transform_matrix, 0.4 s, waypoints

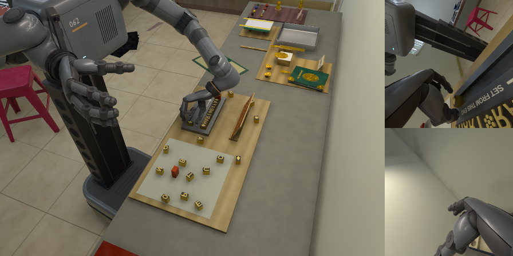R 514 -279 522, 89 43 -12, 44 -90 4, 96, tips 17 -13 122, 29 106 123, 6 107 125, -18 107 121. L 401 93 54, 5 -54 -84, 90 39 -19, 23, tips 17 -18 123, 26 -70 124, 6 -44 75, -13 -40 67. Camera 864 -556 849, -39 56 -73, 85 53 -5
right matrix: 0.096 0.437 0.894 0.514 0.088 -0.899 0.430 -0.279 0.992 0.037 -0.125 0.522; gripper: 0.096; thumb: 0.017 -0.013 0.122; index: 0.029 0.106 0.123; middle: 0.006 0.107 0.125; ring: -0.018 0.107 0.121
left matrix: -0.428 0.902 0.054 0.401 0.746 0.386 -0.543 0.093 -0.511 -0.192 -0.838 0.054; gripper: 0.023; thumb: 0.017 -0.018 0.123; index: 0.026 -0.070 0.124; middle: 0.006 -0.044 0.075; ring: -0.013 -0.040 0.067

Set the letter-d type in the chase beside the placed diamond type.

right matrix: 0.096 0.437 0.895 0.514 0.088 -0.899 0.429 -0.279 0.992 0.037 -0.124 0.522
left matrix: -0.522 0.847 0.100 0.401 0.718 0.499 -0.485 0.082 -0.461 -0.181 -0.869 0.077; gripper: 0.019; thumb: 0.017 -0.022 0.123; index: 0.025 -0.070 0.124
